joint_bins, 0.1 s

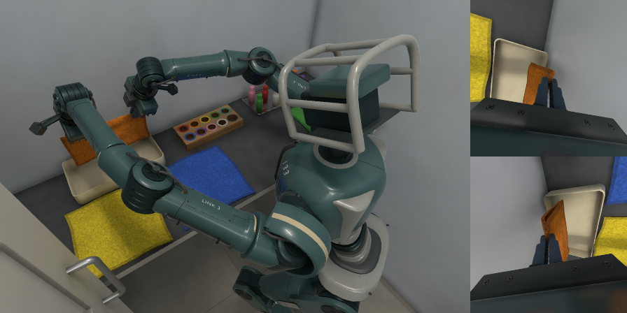R joints 120 -8 -106 47 -81 76 -13, 626 59 197, 54 2 -84, -77 40 -49, 4. L joints 118 18 -116 42 -73 68 88, 716 227 199, 55 2 -84, 77 -40 50, 6. Torso joints 245. Base. Camera -5 513 781, 34 -57 -75, -87 -50 -2

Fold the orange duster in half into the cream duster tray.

127 126 128 124 128 128 126 0 127 129 128 128 128 126 128 17 128 128 128 128
